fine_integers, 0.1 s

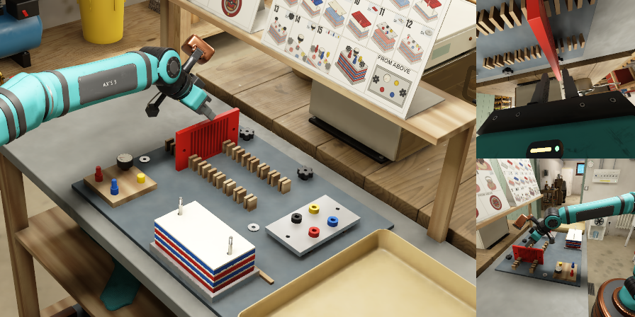R 820 104 149, 64 -4 -76, 6 100 0, 26. Base. Camera -331 -1087 1146, 60 56 -56, 71 -71 5
81990,10407,14899,706,24392,-280,2594,0,0,0

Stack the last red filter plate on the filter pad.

82051,10306,13365,684,24373,-264,2594,1,14,2
